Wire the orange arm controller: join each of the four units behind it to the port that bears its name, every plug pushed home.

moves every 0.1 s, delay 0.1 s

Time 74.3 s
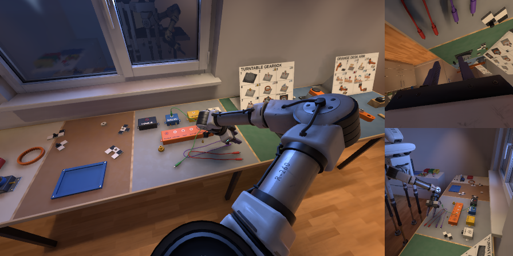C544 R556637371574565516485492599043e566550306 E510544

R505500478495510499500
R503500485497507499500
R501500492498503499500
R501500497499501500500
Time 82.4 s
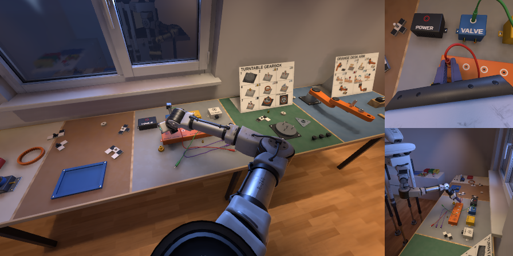C544 R463645397464577553582500557010e560593316 E510544

R499509499
R500509499
R500509500
R500509500
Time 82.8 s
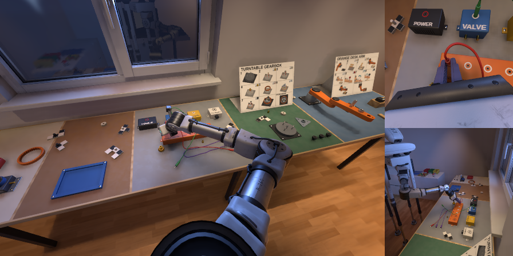C544 R463649397464577553582500557011e560595316 E510544

R500511500500500500500e499504500
R501512500e500501500
R501511500e499503500
Re498503501
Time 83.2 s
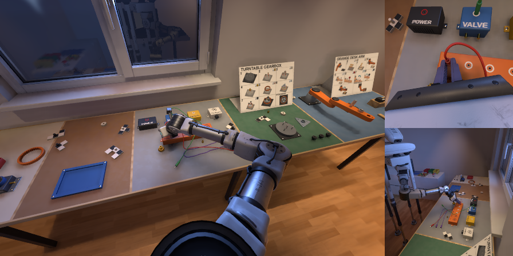C544 R463651397463576554582500557010e560597316 E510544

R500508500
hold
hold
R500505500
R500502500
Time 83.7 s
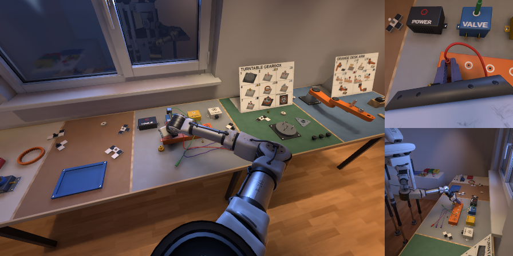C544 R463651397463576554582500557010e560597316 E510544

R500500499
R500498499
hold
hold
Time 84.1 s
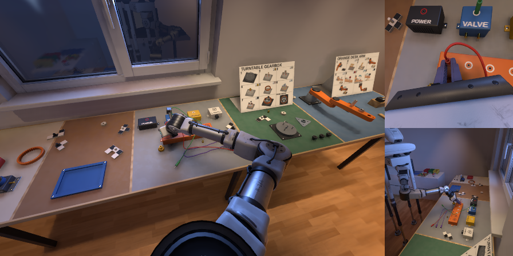C544 R463651396463576553582500557010e560596316 E510544

R500500499500500500520
R500502499
R500503499
hold
hold
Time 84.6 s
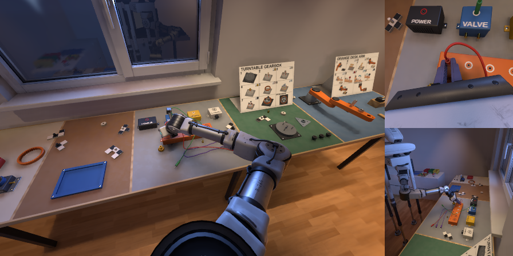C544 R463651397464576553582500557013e560597316 E510544

hold
hold
hold
R502496498500500500513
R505491494
